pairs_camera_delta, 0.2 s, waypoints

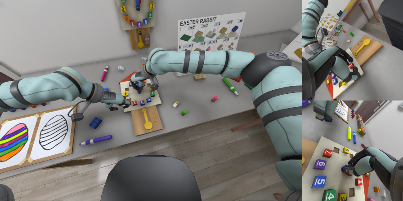R -64 -63 516, 0 49 87, -97 -22 13, 10, tips 13 28 105, 17 50 105, 3 51 105. L -127 35 428, 0 50 87, -97 22 -13, 10, tips 15 -23 90, 14 -56 92, 5 -36 62. Base. Head 0 45. Camera 1235, 0 -50 -87

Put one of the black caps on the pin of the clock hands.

R: position x=+1 y=+1 z=+0 rotation rx=-0.1 ry=-1.6 rz=+1.7 grip=-10 thumb thumb_x=+0 thumb_y=+7 thumb_z=-2 index index_x=+0 index_y=-4 index_z=-1 middle middle_x=+1 middle_y=-4 middle_z=-2 | L: position x=+0 y=+0 z=+0 grip=-1 thumb thumb_x=+0 thumb_y=+0 thumb_z=+0 index index_x=+0 index_y=+0 index_z=+0 middle middle_x=+0 middle_y=+0 middle_z=+0 | base forward=+0 left=+0 turn_left=+0.0 | head pan=-0.1 tilt=+0.0
